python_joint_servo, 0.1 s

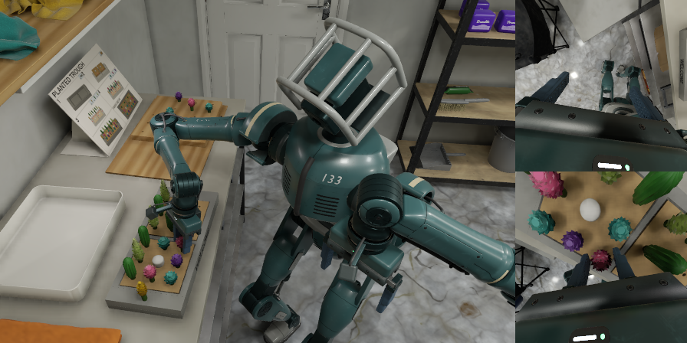R joints 74 59 -75 130 -105 94 -104, 379 -219 76, 17 -2 -99, -14 -99 0, 42. L joints 138 59 -95 111 -52 114 -120, 319 260 352, 0 0 -100, 0 -100 0, 110. Torso joints 363. Base. Camera 727 416 960, -54 -53 -66, -71 70 2
right.servo_j([1.284, 1.036, -1.311, 2.267, -1.841, 1.634, -1.810])
right.gripper.move(0.042)
left.servo_j([2.413, 1.030, -1.657, 1.943, -0.901, 1.982, -2.102])
left.gripper.move(0.110)
torso.move(0.363)
base.move(0.000, 0.000, 0.000)

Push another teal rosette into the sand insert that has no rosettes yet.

right.servo_j([1.329, 1.035, -1.276, 2.269, -1.778, 1.677, -1.810])
